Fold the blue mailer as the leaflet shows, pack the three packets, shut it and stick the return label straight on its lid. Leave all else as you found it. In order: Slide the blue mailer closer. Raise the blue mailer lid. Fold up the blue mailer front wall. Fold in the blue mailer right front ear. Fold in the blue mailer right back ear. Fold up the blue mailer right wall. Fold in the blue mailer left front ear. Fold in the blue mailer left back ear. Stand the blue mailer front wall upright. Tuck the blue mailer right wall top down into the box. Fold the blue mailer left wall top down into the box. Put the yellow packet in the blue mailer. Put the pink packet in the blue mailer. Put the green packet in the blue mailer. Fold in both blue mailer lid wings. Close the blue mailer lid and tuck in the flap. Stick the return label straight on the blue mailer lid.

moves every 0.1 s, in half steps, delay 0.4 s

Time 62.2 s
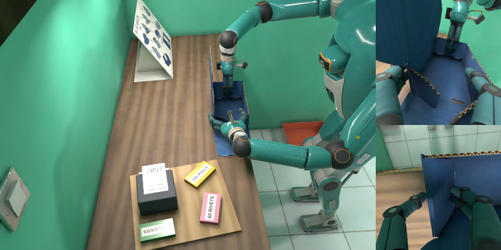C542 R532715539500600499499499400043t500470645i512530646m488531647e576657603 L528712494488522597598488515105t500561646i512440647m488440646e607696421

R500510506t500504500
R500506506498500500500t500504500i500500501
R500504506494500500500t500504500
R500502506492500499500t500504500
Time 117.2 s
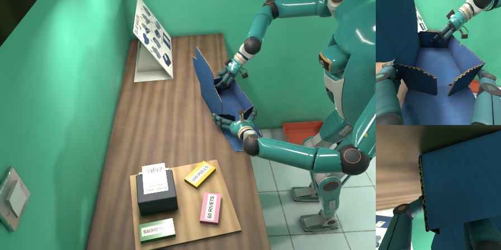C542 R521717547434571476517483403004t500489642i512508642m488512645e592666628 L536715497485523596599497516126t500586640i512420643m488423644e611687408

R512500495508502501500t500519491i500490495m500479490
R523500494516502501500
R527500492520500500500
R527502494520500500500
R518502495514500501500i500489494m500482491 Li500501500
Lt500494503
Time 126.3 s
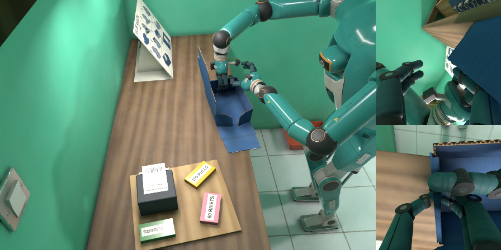C542 R526717547500600500518500402006t500488645i512511645m488510646e576655603 L545702553463513592420546461058t500537645i512462647m488462647e596689430

Lt500508500
Ri500498499
Lt500509500
hold
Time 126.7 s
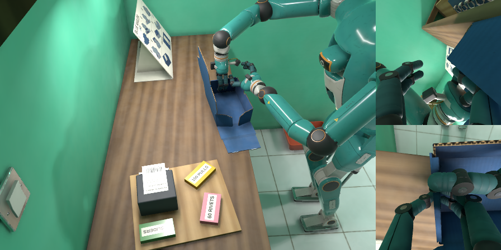C542 R526717547500600500518500402006t500488645i512511645m488510647e576655603 L545702553463513592420545461058t500537646i512462647m488462647e596689430

Rt500507498i500497499m500494498
Rt500511495i500493497m500490496 L502514498t500509501
Rt500513495i500492497m500489496 L502506498
Rt500512495 L502506498t500509501
R500500500 L500508498t500508500
R500502500 L498514498
R500506500t500511496i500493498 L498518498t500506500
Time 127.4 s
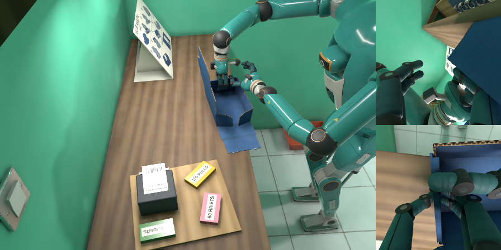C542 R526717547500600500518500402005t500488645i512510645m488510647e576655603 L546701553463513592420546461060t500539645i512462647m488462647e595689430

R500508500t500510496i500494498m500490496 L498524498t500506500
R500510500 L498526498
Rt500512495i500493497m500489496 L498526498t500506500
Rt500513494m500489495 L500526498
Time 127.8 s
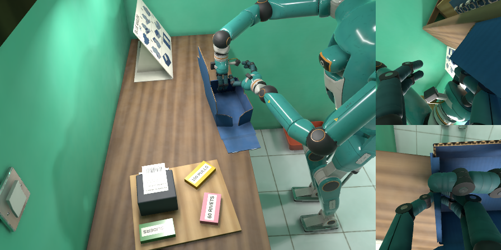C542 R526717547500600500518500402005t500488645i512510645m488510647e576655603 L546701553463513592420547462061t500541646i512462647m488462647e595688430

Ri500492497
hold
Rm500488495
Rt500514494i500491496m500487495 Lt500508500
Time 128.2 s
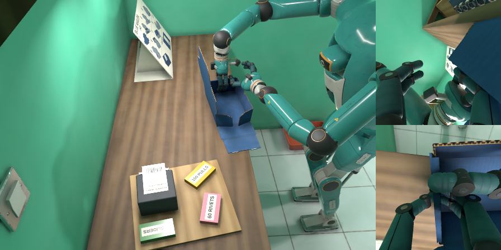C542 R526717547500600500518500402004t500488645i512510645m488509647e576655603 L546701553463513592420546462060t500539645i512462647m488462647e596689430

Rt500513495i500492497m500489496
R500504500t500509497i500495498m500491497
R500502500t500507497i500496498m500493497
Rt500506498i500498499m500494498
Rt500505498m500495498
Ri500499500 Lt500509501
Rt500504499i500499500m500496499
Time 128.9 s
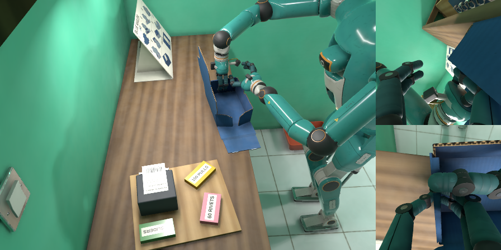C542 R526717547500600500518500402005t500488645i512510645m488509647e576655603 L546702553463512592419545462059t500538645i512462647m488462647e596689430

Rm500497499
Rt500503499i500499500 L500528498
L500530498
Ri500499500 L500532498
L500534500t500510500
Ri500500499 L500534500
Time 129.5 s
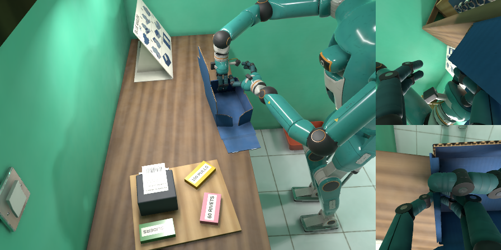C542 R526717547500600500518500402006t500487646i512511645m488510647e576655603 L546702553463512592419545462060t500539645i512462647m488462647e596689430

R498502500
hold
hold
Rt500502499m500498499 Lt500512501
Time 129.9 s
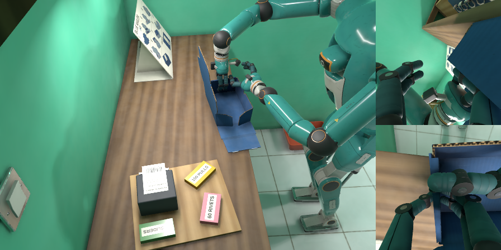C542 R526717547500600500518500402006t500487646i512511645m488510647e576655603 L546702553463512592419544462059t500538645i512462647m488462647e596690430

Rt500501500m500499500
Rt500498500i500502500m500502500
Rt500497500i500503500m500503500 Lt500512500
Rt500496500i500505501m500505500
Rt500492500i500509501m500511500 L500534498
Ri500507501m500509499
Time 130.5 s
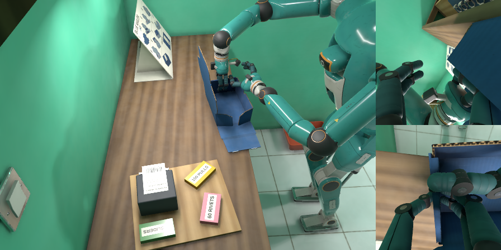C542 R526717547500600500518500402007t500487646i512511645m488510647e576655603 L546702553463512592419544462059t500538645i512462647m488462647e596690430

Rt500496499i500504501 Lt500512500
R498502502i500502501
Rm500501500
hold
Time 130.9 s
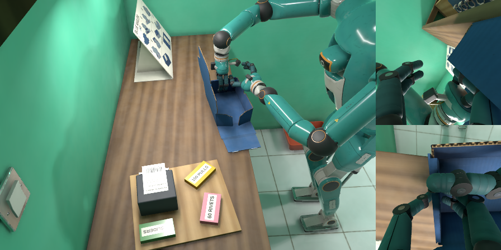C542 R526717547500600500518500402017t500482646i512516645m488515647e576655603 L546702553463512592419544462059t500538645i512462647m488462647e596690430

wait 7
Lt500513500
hold
R496504502
hold
hold
hold
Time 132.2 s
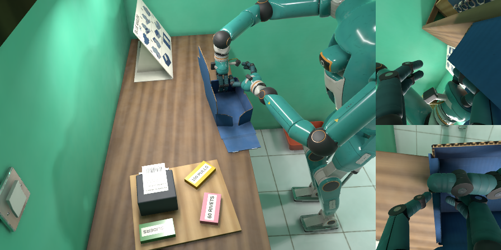C542 R526717547500600500518500402026t500478645i512521646m488521647e576655603 L546702553463512592419544462059t500538645i512462647m488462647e596690430

R496470502
R496436502
R496418502 Lt500512501
R498424504500502498500t500495500i500505500m500504500
R495446512498506496500t500487500i500513500m500513500
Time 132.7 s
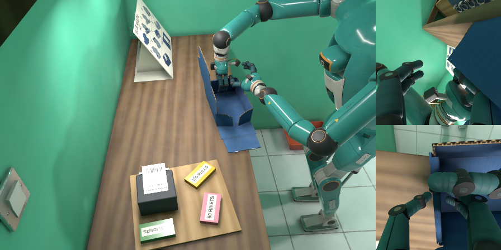C542 R526717547500600500518500402026t500478645i512521646m488521647e576656603 L546702553463512592419544462059t500539645i512462647m488462647e596690430

R495472518493512489500t500479500i500521500m500521500
R492486523482530476500t500474500i500526500m500526500
R490490529473548464500t500474500i500528500m500528500 Lt500512500
R489496533467556457500t500473500i500524500m500525500
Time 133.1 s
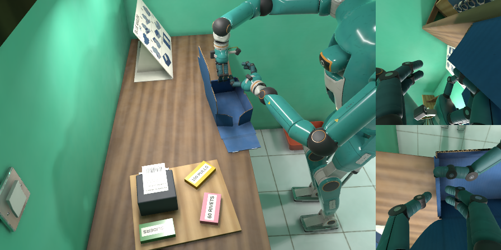C542 R525702547500600500517500402028t500477645i512522646m488522647e575648604 L546702553463512592419544462059t500539645i512462647m488462647e596690430

R491500535465556457500t500474500i500522500m500522500
R493510538467556457500t500483500
R495518536467556457500i500512499m500511499
R496528530467556457500t500497499
